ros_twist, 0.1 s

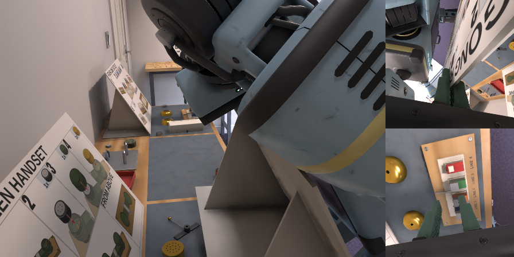R 323 -703 80, 1 1 -100, -100 -3 -1, 29. L 351 327 336, -39 -65 -65, 88 -3 -48, 3. Base. Camera 470 710 460, -10 -93 -34, -99 12 -3

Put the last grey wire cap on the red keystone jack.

right_twist: {linear: {x: 0.155, y: 0.221, z: 0.019}, angular: {x: -0.01, y: -0.01, z: 0.40}}
right_gripper: {position: 0.029}
left_twist: {linear: {x: 0.000, y: 0.000, z: 0.000}, angular: {x: 0.00, y: 0.00, z: 0.00}}
left_gripper: {position: 0.000}
cmd_vel: {linear: {x: 0.000, y: 0.000}, angular: {z: 0.00}}
